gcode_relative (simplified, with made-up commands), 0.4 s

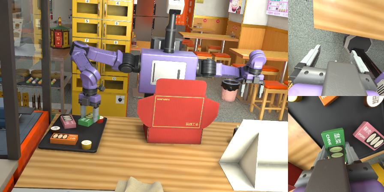R 478 -410 67, 0 0 -100, -40 -92 0, 54. L 247 460 164, 0 1 -100, 0 -100 -1, 94. Base. Camera 1809 -247 650, -94 7 -32, 4 100 8

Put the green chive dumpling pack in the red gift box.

T1 G91 G1 X2.0 Y79.3 Z39.2 A0.1 B0.2 C3.6 S47.9
